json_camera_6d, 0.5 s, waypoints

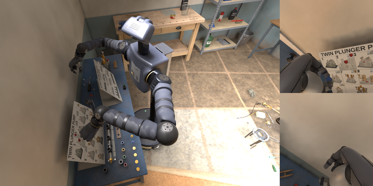R -515 -174 1106, 3 64 77, -98 19 -12, 11, tips 14 29 125, 15 65 126, 6 43 74, -10 41 65, -22 39 60. L -286 239 771, -8 52 85, 78 -50 38, 1, tips 15 -35 124, 16 -59 126, 7 -45 63, -10 -43 55, -22 -42 51. Base. Camera 1860, -4 -63 -77
{"right": {"position": [-0.515, -0.174, 1.106], "rotation": [0.220, 0.748, -0.626, -0.975, 0.188, -0.118], "gripper": 0.011, "thumb": [0.014, 0.029, 0.125], "index": [0.015, 0.065, 0.126], "middle": [0.006, 0.043, 0.074], "ring": [-0.010, 0.041, 0.065], "little": [-0.022, 0.039, 0.060]}, "left": {"position": [-0.286, 0.239, 0.771], "rotation": [-0.618, -0.694, 0.370, 0.783, -0.496, 0.376], "gripper": 0.001, "thumb": [0.015, -0.035, 0.124], "index": [0.016, -0.059, 0.126], "middle": [0.007, -0.045, 0.063], "ring": [-0.010, -0.043, 0.055], "little": [-0.022, -0.042, 0.051]}, "base": [0.000, 0.000, 0.000]}

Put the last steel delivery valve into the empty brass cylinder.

{"right": {"position": [-0.514, -0.176, 1.106], "rotation": [0.229, 0.745, -0.626, -0.973, 0.196, -0.123], "gripper": 0.010, "thumb": [0.015, 0.029, 0.125], "index": [0.014, 0.065, 0.125], "middle": [0.006, 0.043, 0.075], "ring": [-0.010, 0.041, 0.066], "little": [-0.021, 0.039, 0.060]}, "left": {"position": [-0.285, 0.239, 0.772], "rotation": [-0.618, -0.694, 0.370, 0.783, -0.496, 0.376], "gripper": 0.000, "thumb": [0.016, -0.045, 0.121], "index": [0.017, -0.048, 0.122], "middle": [0.007, -0.045, 0.063], "ring": [-0.011, -0.044, 0.055], "little": [-0.022, -0.042, 0.050]}, "base": [-0.008, 0.001, -0.142]}
